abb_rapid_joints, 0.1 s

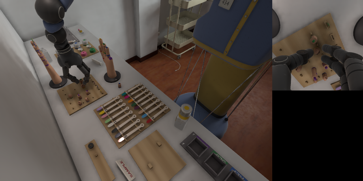R joints 109 38 -125 90 -66 17 -13, 840 -311 839, -3 3 -100, -90 43 4, 19, tips 0 -22 176, 15 20 178, -15 20 178. Torso joints 614. Base. Camera 853 332 1365, -32 -58 -75, -85 53 -5
MoveAbsJ [109.1,37.6,-125.2,90.0,-66.5,17.2,-13.3], vmax, fine, tool0;
g_MoveTo 18.9;
Set_thumb [0.0,-21.6,176.0];
Set_index [15.2,19.8,177.8];
Set_middle [-15.2,19.9,178.0];
Set_torso [614.5];
Set_base [0.0,0.0,0.0];

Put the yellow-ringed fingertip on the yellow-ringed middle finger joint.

MoveAbsJ [109.0,37.7,-125.2,90.2,-66.2,16.8,-13.4], vmax, fine, tool0;
g_MoveTo 18.5;
Set_index [15.2,20.1,177.8];
Set_middle [-15.2,20.0,177.8];
